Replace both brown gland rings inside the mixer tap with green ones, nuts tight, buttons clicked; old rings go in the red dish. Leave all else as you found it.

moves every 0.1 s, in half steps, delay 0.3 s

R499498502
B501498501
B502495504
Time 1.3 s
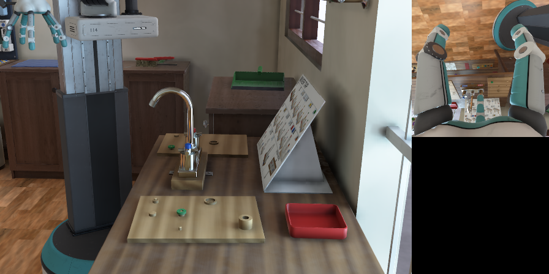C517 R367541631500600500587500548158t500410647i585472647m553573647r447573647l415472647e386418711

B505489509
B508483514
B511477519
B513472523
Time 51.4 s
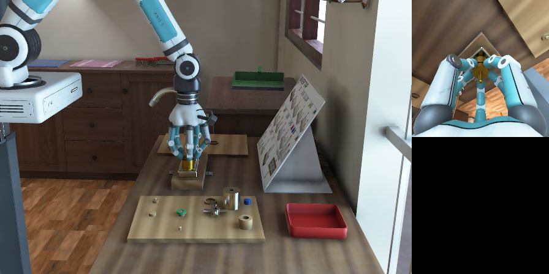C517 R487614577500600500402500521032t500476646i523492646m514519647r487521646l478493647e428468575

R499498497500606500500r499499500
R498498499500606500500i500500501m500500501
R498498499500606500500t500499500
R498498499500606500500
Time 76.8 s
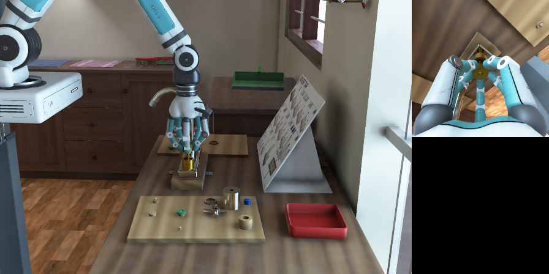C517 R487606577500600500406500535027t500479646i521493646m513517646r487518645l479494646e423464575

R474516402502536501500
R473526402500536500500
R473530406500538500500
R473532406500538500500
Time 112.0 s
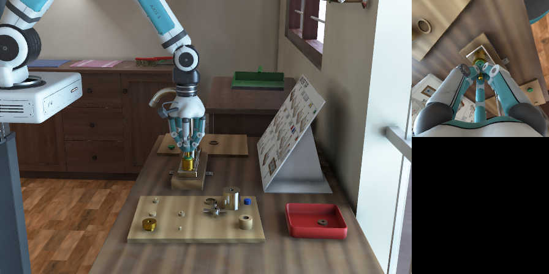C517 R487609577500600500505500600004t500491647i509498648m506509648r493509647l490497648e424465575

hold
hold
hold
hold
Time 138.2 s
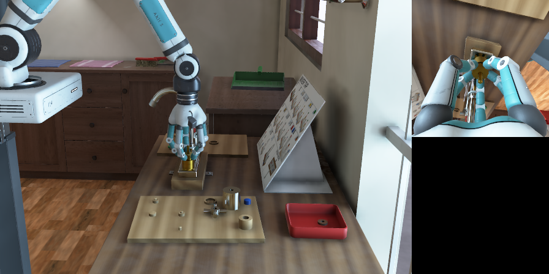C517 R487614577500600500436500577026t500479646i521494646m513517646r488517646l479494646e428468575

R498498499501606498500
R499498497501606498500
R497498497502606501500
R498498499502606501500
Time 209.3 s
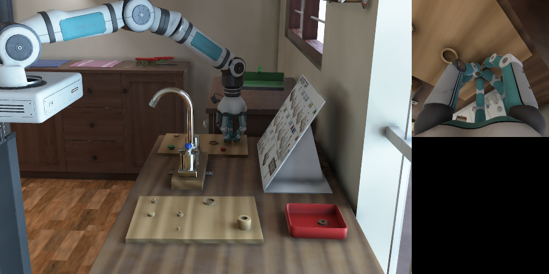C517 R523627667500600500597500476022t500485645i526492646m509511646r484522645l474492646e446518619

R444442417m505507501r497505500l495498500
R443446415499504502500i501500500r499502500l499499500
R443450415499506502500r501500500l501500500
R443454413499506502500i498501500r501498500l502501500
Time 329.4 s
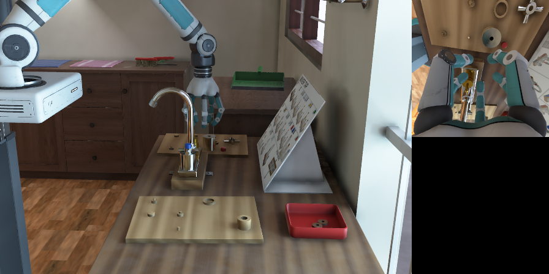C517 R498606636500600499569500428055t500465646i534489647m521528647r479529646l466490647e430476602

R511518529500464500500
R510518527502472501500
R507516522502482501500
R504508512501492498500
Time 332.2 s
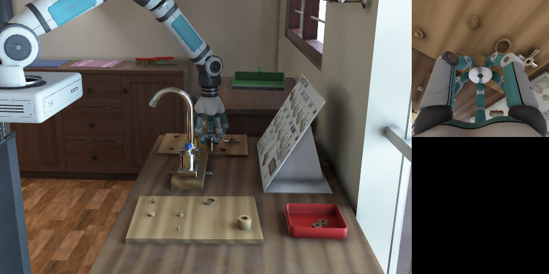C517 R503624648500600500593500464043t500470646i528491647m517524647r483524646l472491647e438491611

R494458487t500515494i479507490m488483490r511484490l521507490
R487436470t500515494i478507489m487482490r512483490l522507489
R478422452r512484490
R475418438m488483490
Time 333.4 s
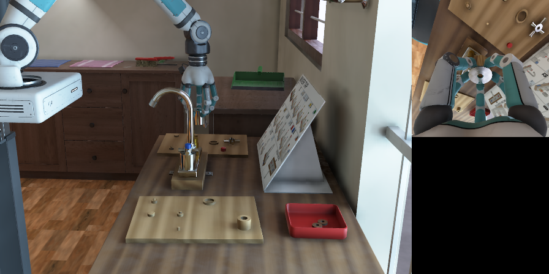C517 R493593623500600500593500464039t500472646i526492646m516522646r484522646l474492646e420465593

R497546497
R497520497
R497504497500500500500
hold
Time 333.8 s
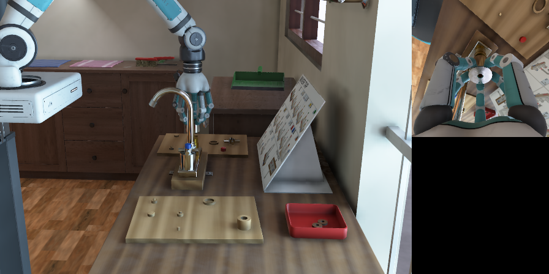C517 R490600616500600500593500463039t500472646i526492646m516522646r484522646l474492646e422465591

R498498499
Rt500514493i479506489m489483490
hold
hold
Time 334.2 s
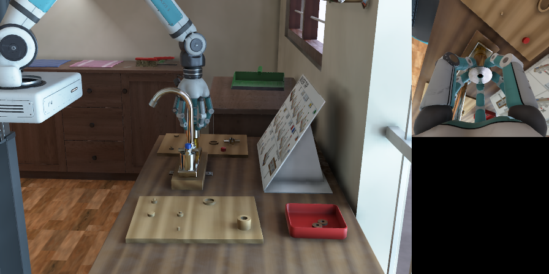C517 R490603616500600500593500463039t500472646i526492646m516522646r484522646l474492646e423467592

R498512499
R498524499
R498522499
R498512499
R497510497
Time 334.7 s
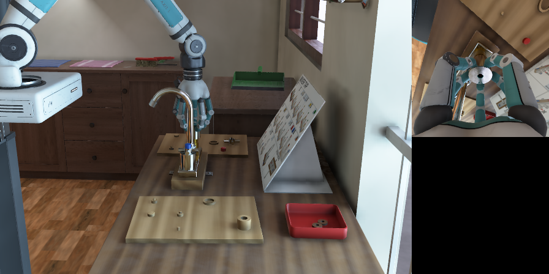C517 R490605616500600500593500463039t500472646i526492646m516522646r484522646l474492646e424467592

R497508497
R499504497
hold
Ri479505490r511483490l521505489
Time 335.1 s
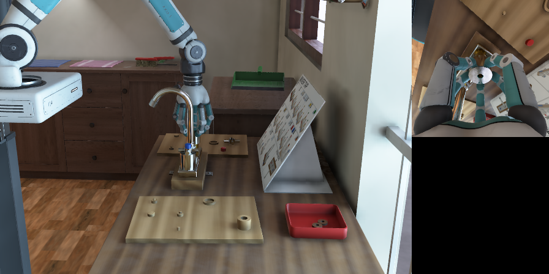C517 R490609616500600500593500463039t500472646i526492646m516522646r484522646l474492646e426469593

hold
R498500499
R498512499
R496522499
R497522497
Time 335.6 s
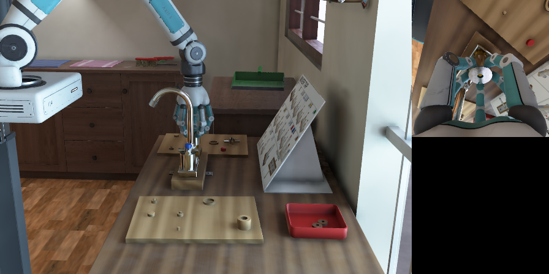C517 R490609616500600500593500463039t500472646i526491646m516522646r484522646l474492646e427470593

R499514497
R499506497
R498502499
hold
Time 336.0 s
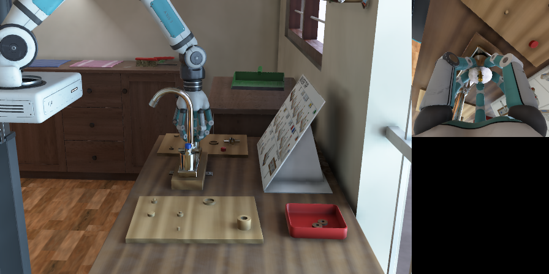C517 R490613616500600500593500463039t500472646i526491646m516522646r484521646l474491646e429472594

Rt500515493m490483491
hold
hold
Rt500508497i489503496m495491496r506492496l511503496
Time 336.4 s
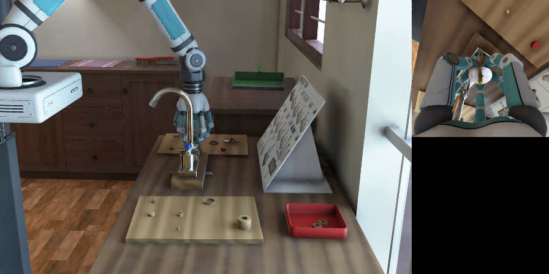C517 R490615616500600500593500463039t500472646i526491646m516522646r484521646l474491646e429472594

Rt500500499i499500500m499500500r500499500l501500500
Rt500499500i501500500m500501500r499500500l499500500
R499498497500498500500r499500500
Rt500500499i500500499m500500499r500501499l500500499
R498492499t500499499i501500499m501501499r500501499l499500499
R496468499t500498500i502499500m501502500r499502500l498499500
R498440499500498500500i502499500m501502500l498499500
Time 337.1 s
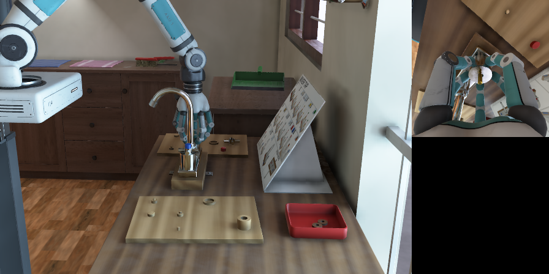C517 R490614616500600500593500463042t500470646i528491647m517523646r483523646l472491647e429472594

R502420505500496500500m501501500
R509418518500496500500m501502500r499502500l498500500
R529456546500496500500i501500500r499502500
R547504573500494500500
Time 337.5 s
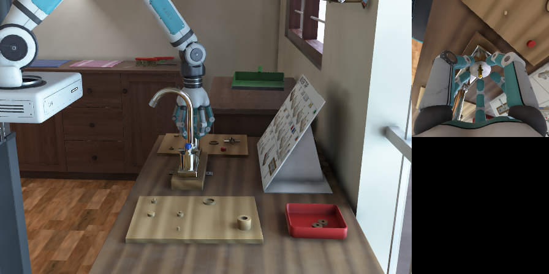C517 R490608617500600500593500464045t500468646i530490646m518525646r482524646l471490646e426469593

R555534585500494500500
R555540585502496501500
R552540581502496501500
R550542581501494498500
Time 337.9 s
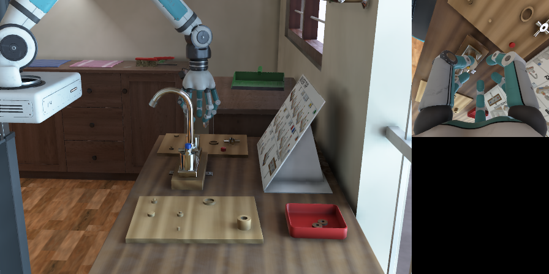C517 R496599626500600500595500468048t500468646i531490646m519526646r481526646l469490646e425469596

R550544581501494498500
R552546581
R552546581503496499500
R547544578503494499500
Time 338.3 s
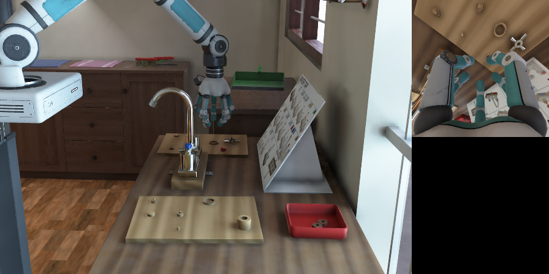C517 R508608644499600500596500471049t500468646i531490647m519526646r481526646l469490646e436484606

R539534560
R526522541501498498500
R512510521
R502502505
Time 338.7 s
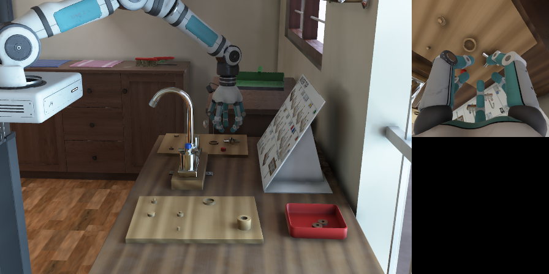C517 R519619662499600500597501475049t500468646i531490647m519526646r481526646l469490646e443506616

hold
hold
hold
R498520495
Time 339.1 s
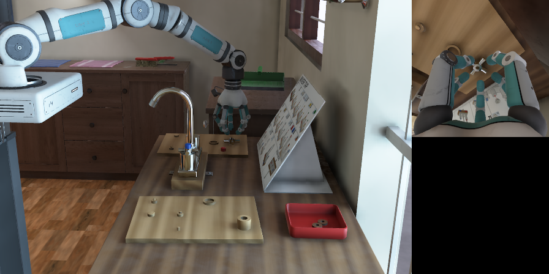C517 R523622668499600500597500475049t500468646i531490647m519526646r481526646l469490646e445515619

R498542495
R498544495
R499528497
R499510497501500498500
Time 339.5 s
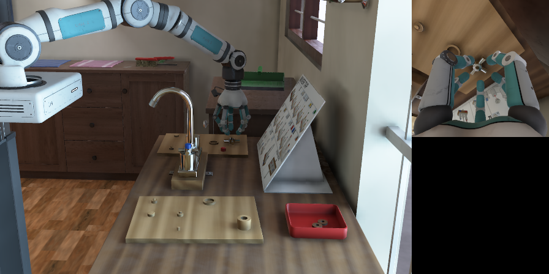C517 R523624667500600500597500475049t500468646i531490647m519526646r481526646l469490646e445516619

hold
hold
hold
hold
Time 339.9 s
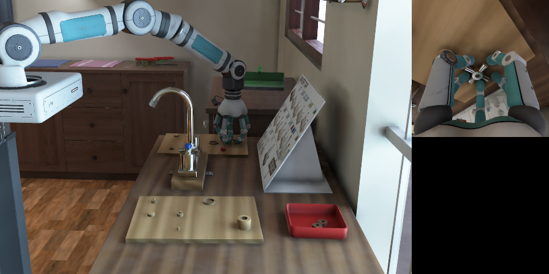C517 R523631667500600500597500475049t500468646i531490646m519526646r481526646l469490646e446521619

Rt500502500i497501500m499498500r501498500l503501500
Rt500504500i496501500m498497500r502497500l504501500
Ri496501500l504501500
Rt500504500i495501500m498497500r502497500l504501500
Rt500504500i496502500m498497500r502497500l504501500
Ri496502500r502497500l504501500
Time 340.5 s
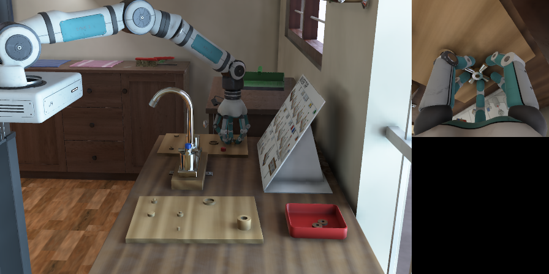C517 R523631667500600500597500475044t500470646i529491646m518525646r482525646l471491646e446520619

Rt500504500i495502500m498497500r502497500l504501500
Rt500504500i498501500m498497500r502497500l505501500
Ri500500499m498497501r501499501l500500499
Rt500504500i500500499m498497500r500501500l500500499
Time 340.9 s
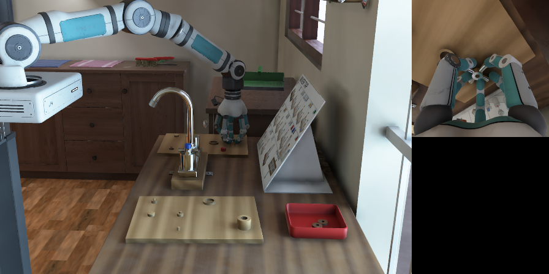C517 R523631667500600500597500475037t500475646i525492647m516522646r484522646l475492647e446520619

Rt500504500m498496500
Rm497496500
Rt500504500i499500500m497496500
Rt500504500m497496500
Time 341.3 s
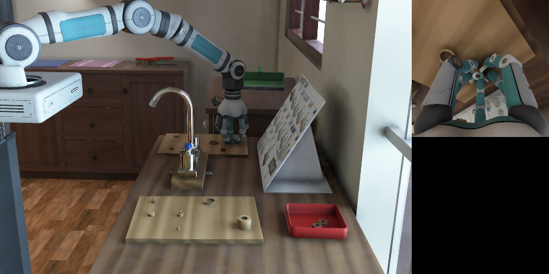C517 R523631667500600500597500475031t500479646i525492647m513519647r485521647l476492646e446520619

Rm497496500
Rt500504501m497496500
Rt500504501m497496500
Rt500504500m497496500
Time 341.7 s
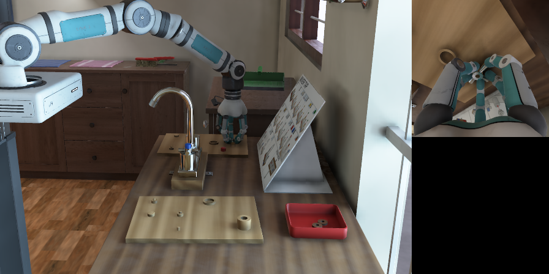C517 R523631667500600500597500475024t500484646i525492647m510514647r484522647l475492646e446520619

Rt500502500m497495500
Rt500502499i498500499m499498499r501499499
Rt500508496i490503496m494492494r506491496l509503496
Rt500514491i481506490m489485487r511484491l518505491
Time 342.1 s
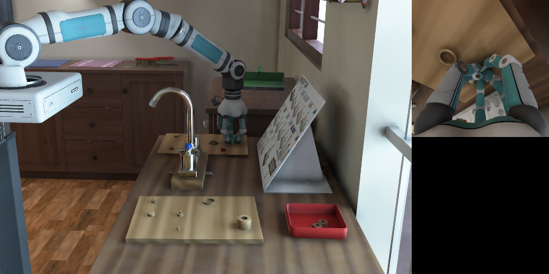C517 R523631667500600500597500475019t500487647i525492647m508511647r484522647l475492646e446520619

Rt500518489i477507487m486481483r514480488l524507487
Rr513483488
R495486496t500511494i485504493m491487490r509489493l515503493
R492466491
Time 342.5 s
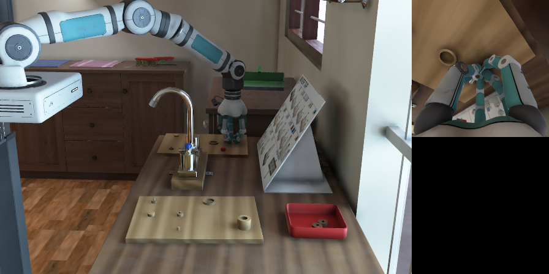C517 R523631667500600500597500475015t500489646i522493646m506509646r485519646l477493646e446520619

R483444477500504500500
R468430453500506500500
R454430431500506500500t500513492i483505491m489486488r511487492l518503491
R444436422500506500500t500515491i480506489m488484486r512486490l520504489
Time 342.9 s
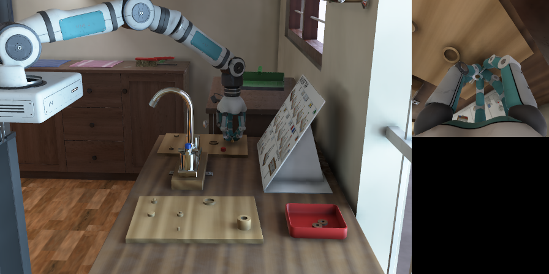C517 R523627666500600500597500475014t500489646i522493646m507509646r485519645l477493646e446517619

R441444418500506500500t500516489i478507487m486482484r514484488l522505487
R440450416499506502500r514484489
R441456414499506502500t500516490
R440460411499506502500m487482485l522504488
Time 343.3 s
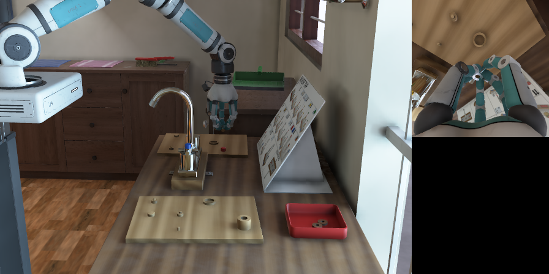C517 R513613652501600500596499470014t500489646i522493646m506508646r486519645l477493646e440494611

R440464411499506502500
R440470411499506502500
R448482425
R461498446498504499500
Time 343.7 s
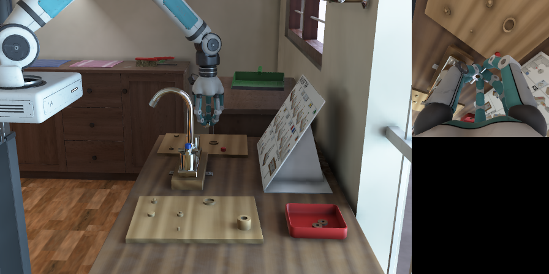C517 R500604633500600501594500466014t500490646i522493646m506508646r486519645l477494645e431476601

R477506469
R490504486t500513492i482505490m488485488r512487491l519502490
Rt500511494i485504493m490488491r510490494l516501493
Rl516501492
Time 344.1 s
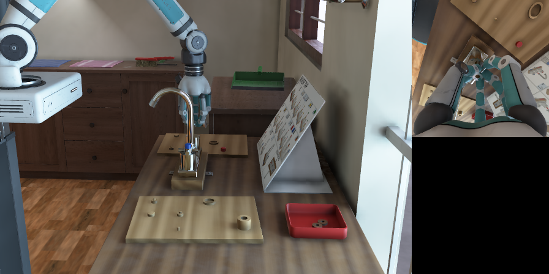C517 R490602620501600500593500463014t500490646i522493646m506508646r486519645l477494645e423467593

R498498499m490488490
Rr511490493
hold
hold
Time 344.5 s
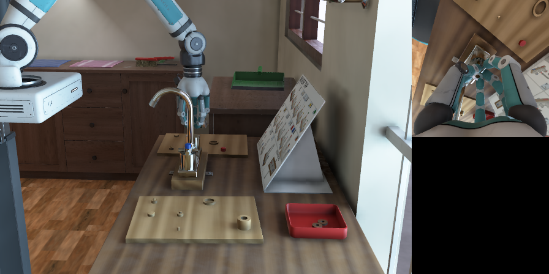C517 R490603619500600500593500463014t500489646i522493646m506509646r485519646l477493646e423467593

R498502499
R498508499
R498510499
R497508497
R497504497
hold
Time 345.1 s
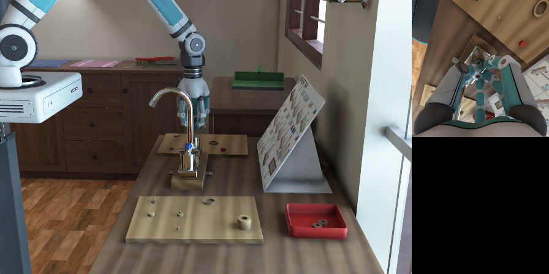C517 R490604619500600500593500463014t500489646i522493646m506509646r486519646l477493646e424467593

hold
Ri484503492l517500492
R498500499
R498508499
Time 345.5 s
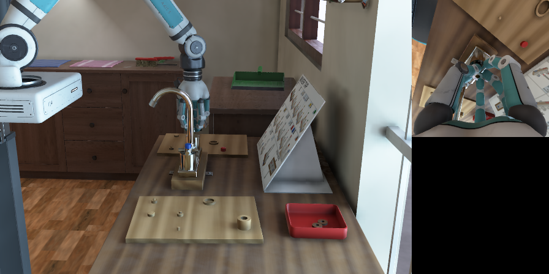C517 R490605619500600500593500463014t500489646i522493646m506509646r486519646l477493646e424468593

R499516497
R499516497
R499512497
hold
R496500499
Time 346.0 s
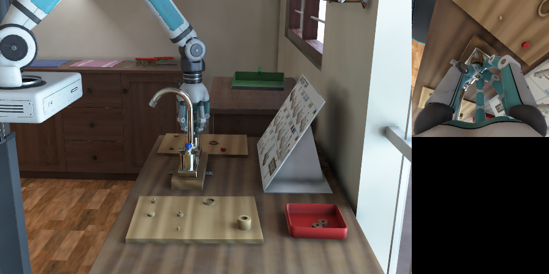C517 R490608619500600500593500463014t500489646i522493646m506509646r486519646l477493646e425469594

hold
hold
hold
Rt500506497i492502496m495494495r506495497l509500496
